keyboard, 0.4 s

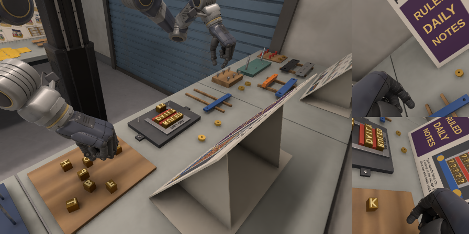R -165 378 346, -1 100 0, 98 1 20, 14, tips 15 26 124, 15 68 125, 6 43 74, -10 40 66, -21 39 59. L 180 282 744, 0 100 0, -74 0 67, 10, tips 15 -29 124, 15 -65 125, 6 -43 74, -10 -40 66, -21 -39 60. Base. Camera 1305, 3 59 81, 100 -5 0

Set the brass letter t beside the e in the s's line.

R> a35 f10 s81 q14 x1 L> a1
